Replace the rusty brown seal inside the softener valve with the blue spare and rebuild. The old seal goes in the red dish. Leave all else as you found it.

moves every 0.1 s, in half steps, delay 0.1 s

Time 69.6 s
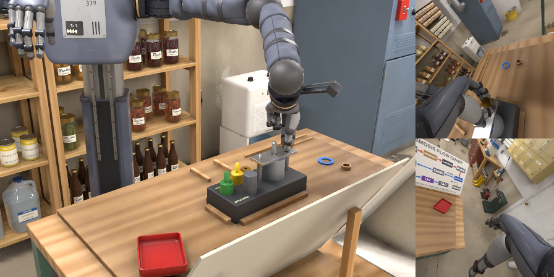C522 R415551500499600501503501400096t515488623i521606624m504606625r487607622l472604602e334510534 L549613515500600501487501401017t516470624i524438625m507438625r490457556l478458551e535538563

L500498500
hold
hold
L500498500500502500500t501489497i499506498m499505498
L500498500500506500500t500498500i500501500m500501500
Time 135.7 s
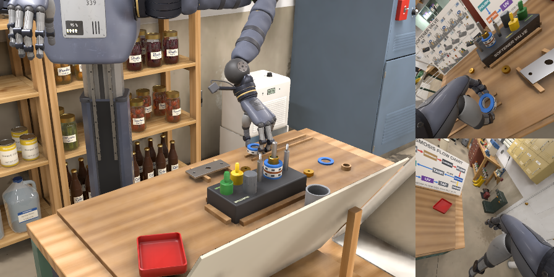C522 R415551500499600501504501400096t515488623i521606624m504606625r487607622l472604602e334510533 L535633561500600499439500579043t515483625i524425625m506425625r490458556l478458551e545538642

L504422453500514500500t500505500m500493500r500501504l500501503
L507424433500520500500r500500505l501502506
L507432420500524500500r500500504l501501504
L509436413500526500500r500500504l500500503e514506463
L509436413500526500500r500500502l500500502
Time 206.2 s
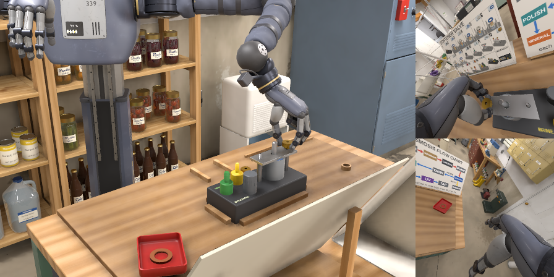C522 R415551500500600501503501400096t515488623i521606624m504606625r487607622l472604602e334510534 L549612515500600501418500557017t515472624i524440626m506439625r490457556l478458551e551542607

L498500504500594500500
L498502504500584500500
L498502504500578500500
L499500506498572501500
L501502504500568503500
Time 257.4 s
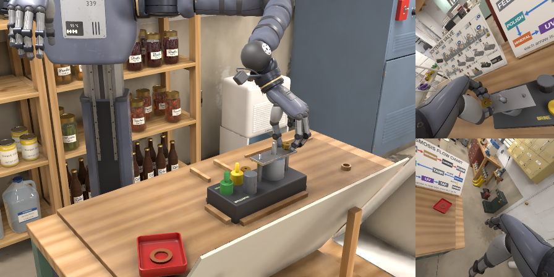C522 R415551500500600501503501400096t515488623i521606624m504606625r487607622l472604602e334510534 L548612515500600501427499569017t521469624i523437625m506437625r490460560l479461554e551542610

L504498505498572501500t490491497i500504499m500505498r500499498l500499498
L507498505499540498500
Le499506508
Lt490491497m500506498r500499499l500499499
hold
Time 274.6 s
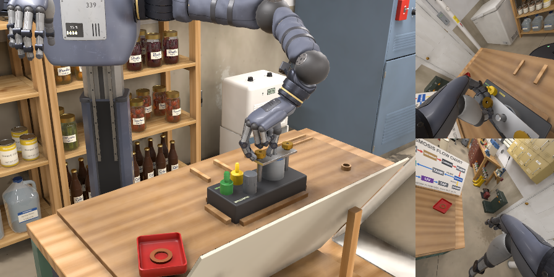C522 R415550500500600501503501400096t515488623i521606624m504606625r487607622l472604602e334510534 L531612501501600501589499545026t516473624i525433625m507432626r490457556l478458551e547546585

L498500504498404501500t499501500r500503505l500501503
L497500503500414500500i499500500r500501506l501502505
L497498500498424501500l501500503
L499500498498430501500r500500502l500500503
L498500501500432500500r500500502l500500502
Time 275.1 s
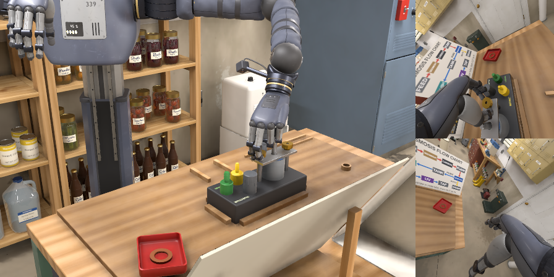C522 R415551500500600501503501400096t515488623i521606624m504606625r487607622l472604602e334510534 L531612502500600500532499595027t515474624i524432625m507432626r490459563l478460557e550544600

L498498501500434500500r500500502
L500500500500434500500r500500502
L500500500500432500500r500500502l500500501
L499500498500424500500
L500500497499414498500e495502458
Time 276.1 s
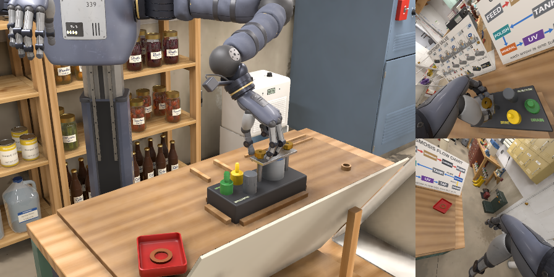C522 R415551500500600501503501400096t515488623i521606624m504606625r487607622l472604602e334510534 L531612502500600499405500530027t515474624i524432625m507432626r490460566l479461560e545545579

L498500501503446500500
L498500501503482500500
hold
hold
L500502503500504500500t500496500i500505500m500506499
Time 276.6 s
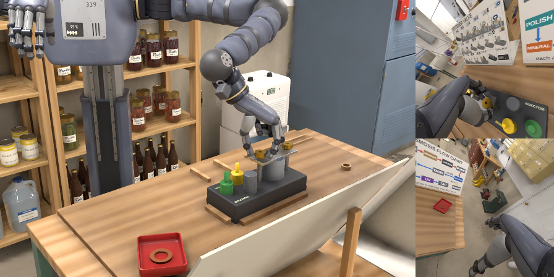C522 R415550500500600500504500400096t515488623i521606624m504606625r487607622l472604602e334510534 L531611502500600500400500506027t515474624i524432625m507432626r490460566l479461560e542546573

L500502500500508500500
L501502502500512500500i500505500m500506500
L500500500500522500500i500501500m500501500
L498500501500558500500t501491497i499504498m499503498r500500498l500499498
L498500501500592500500t501484495i499507497m499506496r500500497l500500497
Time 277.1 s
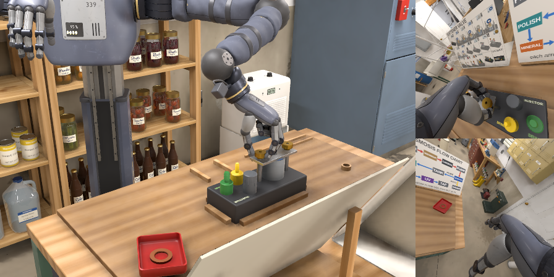C522 R415551500500600501503501400096t515488623i521606624m504606625r487607622l472604602e334510534 L531612502500600500404500529020t516471624i524436625m506436625r490460566l479461559e544546579

L500500503500610500500t501483494i499508497m500508496l501500497e533486592
L501498502500612500500t500484495r500500497l501500497
L501498502498602501500i499508498r500500497
L501500502498590501500t499485496l500500498
L500500500498582501500r500500497l500500498
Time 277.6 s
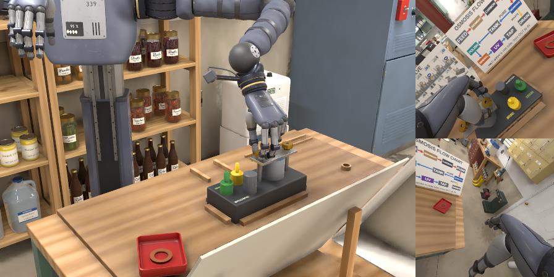C522 R415551500500600501503501400096t515488623i521606624m504606625r487607622l472604602e334510534 L531612502500600501467499595018t517470623i524437625m506437624r490460561l479461555e550543599

L500498500500576500500
L500498500500570500500r500499497l500499498
L501500502498566501500
L501500502498566501500
L500500500500568500500r499499498l500499499
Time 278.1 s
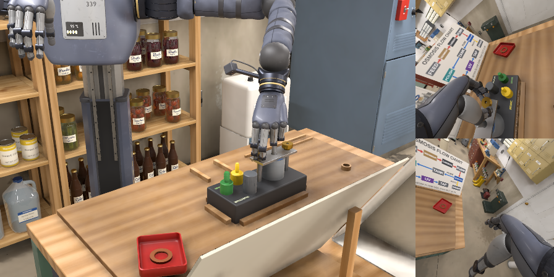C522 R415551500500600501503501400096t515488623i521606624m504606625r487607622l472604602e334510534 L531612502500600500531500595018t516469624i524437625m507436624r491459558l479460552e550543600

L500500500500568500500
L500498500500574500500
L500498500500588500500t499485495r500498499l500499499
L500500500500598500500
L500500500500606500500
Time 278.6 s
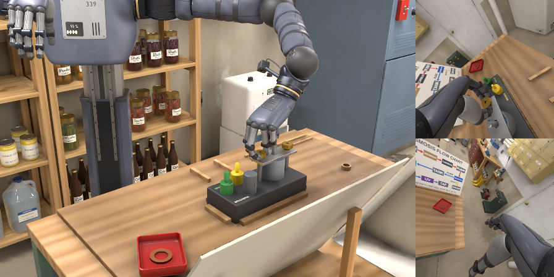C522 R415551500500600501503501400096t515488623i521606624m504606625r487607622l472604602e334510534 L531612502500600500587500549018t516469624i524437625m507436625r490457556l478458551e547547587

L500500500500612500500e455516393
L500500500500614500500
L499498498500600500500e442502400
L498498501502560499500
hold
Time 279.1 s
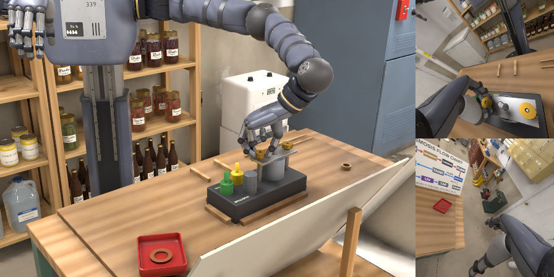C522 R415551500500600501504501400096t515488623i521606624m504606625r487607622l472604602e334510534 L531612502499600500594501466018t515470624i524437625m507437625r490457556l478458551e535549563

hold
L500498500
hold
hold
L500498500500498500500t500490497i499505498m500505498
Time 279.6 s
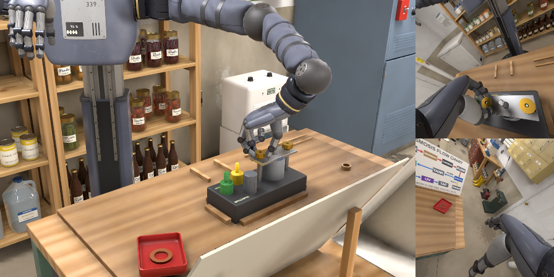C522 R415551500500600501503501400096t515488623i521606624m504606625r487607622l472604602e334510534 L531612502500600500593500464018t515470624i524437625m507437624r490457556l478458551e535549563

L500498500500494500500t500498500i500501500m500501500
L500498500500488500500t500501500i500499500m500499500
L498498501500476500500t500502500i500498500m500498500
L498500501499442498500t500502500i500498500e537490552
L501500502499408498500m500499500
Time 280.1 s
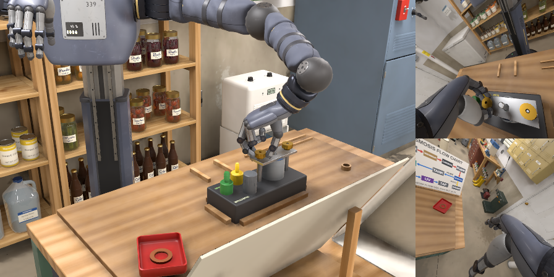C522 R415551500500600501503501400096t515488623i521606624m504606625r487607622l472604602e334510534 L531612501501600500599499487023t515473624i525435625m507434625r490457556l478458551e539548569

L503500503500390500500
L501498504498388501500i500499500
L500498503498396501500
L498498501498404501500
L497500500499412498500
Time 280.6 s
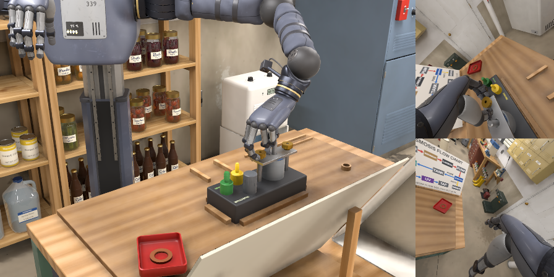C522 R415551500500600501503501400096t515488623i521606624m504606625r487607622l472604602e334510534 L531612502500600501568499573025t515473624i525433625m507433625r490457556l478458551e549545594

L497500500499424498500
L498500501498430501500
L498500501498432501500i499499500m500499500r500501502l500501501
L498500501500434500500t500501500r500502506l501502505
L500500500500434500500
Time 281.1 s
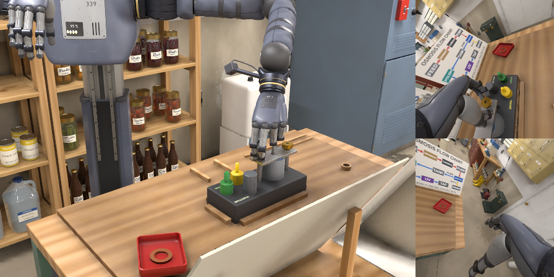C522 R415551500500600501503501400096t515488623i521606624m504606625r487607622l472604602e334510534 L531612502500600501509499600026t515473624i524433625m507432625r490458558l478459552e550544602

L500500497500432500500r500501504
L500500497500424500500r500500502l500500502e498498476
L502498499499412498500r500500502
L500498497499404498500r500500502l500500502
L499500498500394500500r500500502e482504420
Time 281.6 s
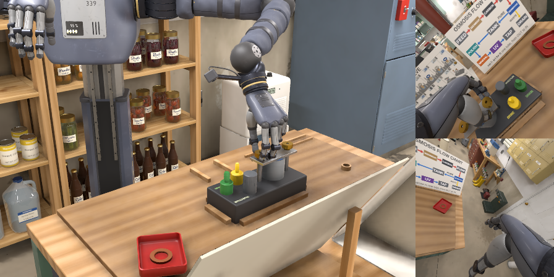C522 R415551500499600501504501400096t515488623i521606624m504606625r487607622l472604602e334510534 L531612502500600500440500580026t515474624i524432625m507432625r490459563l478460557e549544594

L499500498500388500500r500500502l500500502
L500498497502386499500
L497500500502404499500r500501501
L498500501502446499500r500501501l501501501
hold
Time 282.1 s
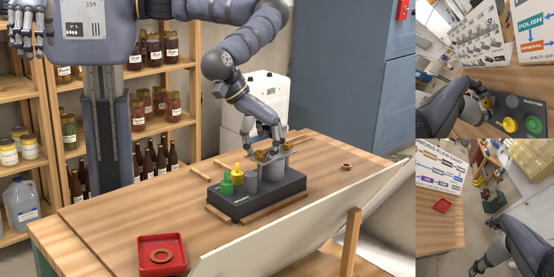C522 R415551500500600501503501400096t515488623i521606624m504606625r487607622l472604602e334510534 L531612501500600499400500508026t515474624i524432625m507432625r490460565l478460559e542546574

hold
hold
hold
Lt500498500i500502500m500502500
L499500498500504500500t500496500i500505500m500505500
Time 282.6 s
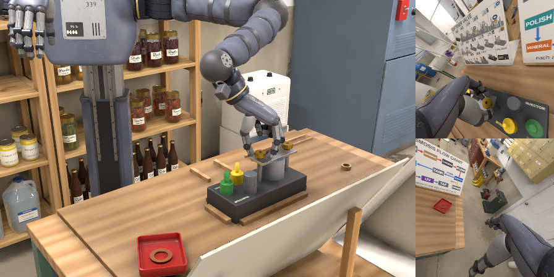C522 R415551500500600501504501400096t515488623i521606624m504606625r487607622l472604602e334510534 L531612502500600500400500507026t515474624i524433625m507433625r490460566l479461560e542546574

L500500500500512500500
L500500500500524500500t500496500i500505500m500502500
L498500501501558502500t500499500i500501500e522488546
L498500501501592502500t500492498i499504499m499504499r500500499l500500499
L500500503500610500500t501486496i499507498m499507497r500500497l500500497
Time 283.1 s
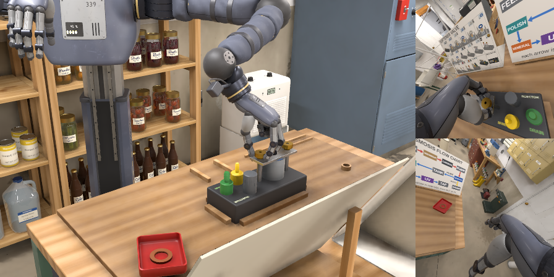C522 R415551500500600501503501400096t515488623i521606624m504606625r487607622l472604602e334510534 L531612502500600501412499547020t516471624i524437626m506436626r490460566l479461559e546545583

L500500503498612501500t501482494i499509497m499509496l501500497
L501500502498602501500r500500497
L501500502498592501500t499483495i498510497m500509497r500500497l501499497
L501500502500584500500
L500500500498574501500r500500497l500500498
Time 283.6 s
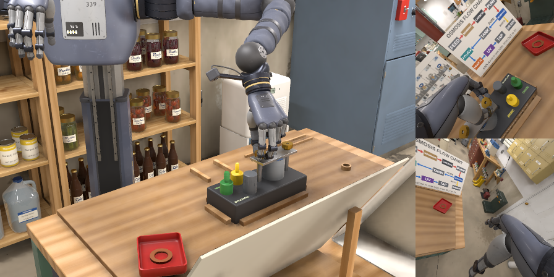C522 R415551500500600501503501400096t515488623i521606624m504606625r487607622l472604602e334510534 L531612502500600501482499598017t516470624i524437625m506437625r490460561l479460555e550544600

L501500502498568501500r500500497l500500498
L503500500498568501500
Re500500500 L503500500500568500500e499494486
L503500500500566500500r500499498l500499499
L502500499500566500500
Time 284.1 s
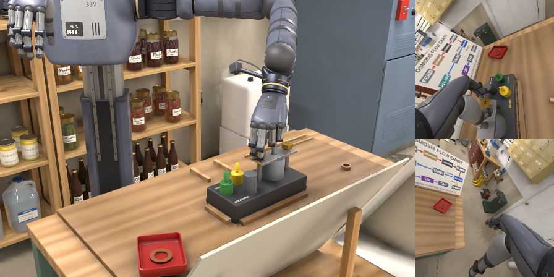C522 R415551500500600501503501400096t515488623i521606624m504606625r487607622l472604602e334510534 L531612502501600500543499590017t516470624i524438626m506437625r491460558l479460553e550543599

L502500499501576502500
L502500499501590502500t499483495r499499499l500499499e483522437
L502500499501602502500
L502500499500608500500
L500500497500612500500r500498499
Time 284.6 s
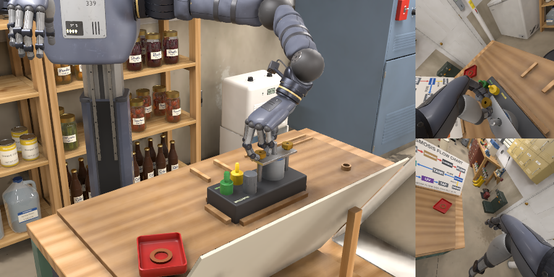C522 R415551500500600501504501400096t515488623i521606624m504606625r487607622l472604602e334510534 L531612502501600500596500529017t516470624i524437626m506437625r490459556l478459551e545548581

L500500497501614502500e440508387
L499500498503598500500
L499498498502556499500t498483495
hold
hold
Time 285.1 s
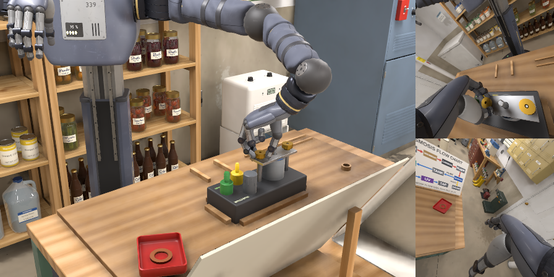C522 R415551500500600501504501400096t515488623i521606624m504606625r487607622l472604602e334510534 L531612502500600499593500465017t516470624i524438626m506437625r490457556l478458551e535549563

hold
L499500498502498499500t499489497i499506498m500505498
L499500498502494499500t500498500i500501500m500501500
L499498498500488500500t501501500i500499500m500499500
L499500498500476500500t500502500i500497500m500498500
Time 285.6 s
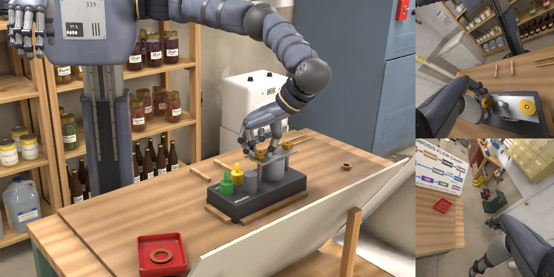C522 R415551500500600501504501400096t515488623i521606624m504606625r487607622l472604602e334510534 L531612502500600500595500469020t515471625i524437626m506436626r490457556l478458551e536549564

L500500500500442500500t500503500i500496500m500497500e534488552
L500500500500408500500t500503500m500497500
L500500503500390500500
L501498504500388500500t500501500i500499500r500501502l500501503
L500498503498394501500r500502506
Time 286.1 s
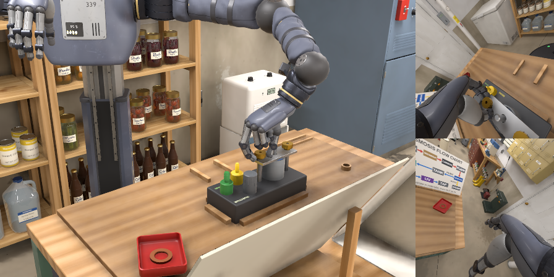C522 R415551500500600501503501400096t515488623i521606624m504606625r487607622l472604602e334510534 L531612502501600501589499545027t515475625i524433626m506432626r490457556l478459552e547547585

L498498501498402501500r500501504l501503504
L498500501500412500500r500501503l501501505
L497498500499424498500r500500502
L497498500497432500500t500499500
L498500501498434501500r500500502l500500502
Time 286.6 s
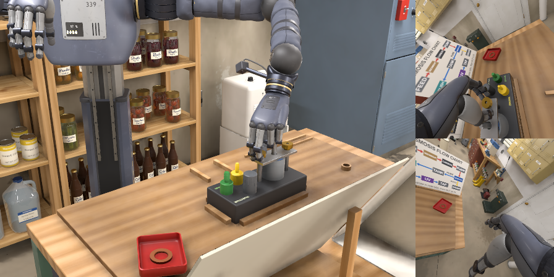C522 R415551500500600501503501400096t515488623i521606624m504606625r487607622l472604602e334510534 L531612502501600501533499595027t515475625i524432626m506432626r490459562l479461558e550544600

L498500501500434500500r500500502
L500500500500432500500r500500502
L499500498500432500500r500500502
L500500497500424500500e497498474
L502498499499414498500r500501501
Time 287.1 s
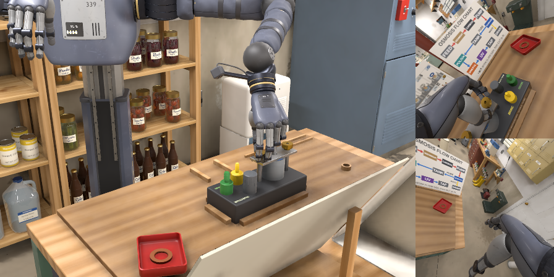C522 R415551500499600501504501400096t515488623i521606624m504606625r487607622l472604602e334510534 L531612502500600501470499595027t515474625i524432626m506432626r490459565l478461559e550544599

L500498497499404498500r500501501
L499500498500394500500e482502420
L499500498500388500500
L500498497502386499500
L498502501502402499500
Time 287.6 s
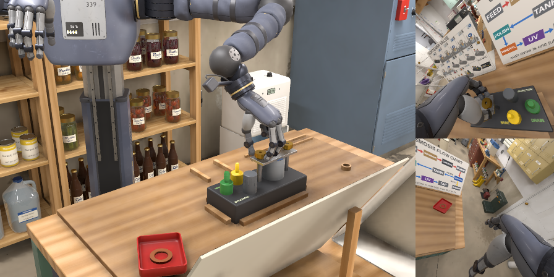C522 R415551500500600501503501400096t515488623i521606624m504606625r487607622l472604602e334510534 L531612502499600499405500530027t515474625i524432626m506432626r490460566l479461559e544545579

L498500501502446499500
L501500502503482500500
hold
L500500503
L497500500500502500500t500494500i500507500m500506500
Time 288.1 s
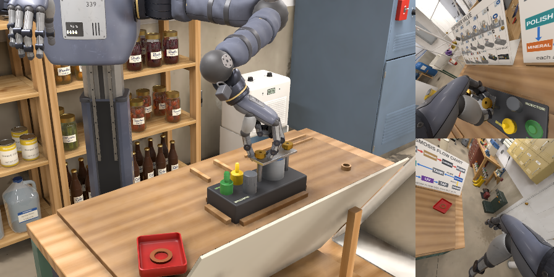C522 R415551500500600500504500400096t515488623i521606624m504606625r487607622l472604602e334510534 L531612502500600500400500506027t515474625i524432626m506432626r490460566l479461559e542546573

L497500500500504500500
L500500500500508500500t500494500i500507500m500506500
L501500502500514500500t500496499i499504499m500503499
L500500503500532500500t500489496i498507497m500505497r500500498l500500499
L498500501500568500500t501481494i498509497m500508496r500500497l501500497
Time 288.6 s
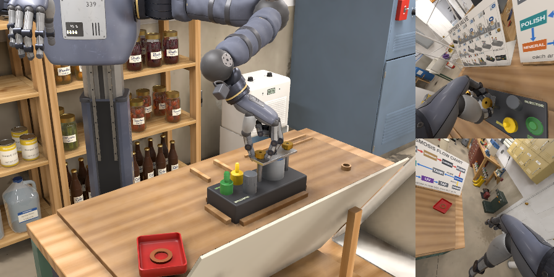C522 R415551500500600501503501400096t515488623i521606624m504606625r487607622l472604602e334510534 L531612502500600500402500519020t516471625i524437626m506436626r490460565l478461559e543546576

L500500500500600500500t501480493i498511496m500509496
L500500503500612500500t500482495i499510497m500508497r500500497l501499497
L500500503498610501500t500482494r500500497
L501500502498598501500t500481494l500500498
L500500500501588502500r500500497l500500498
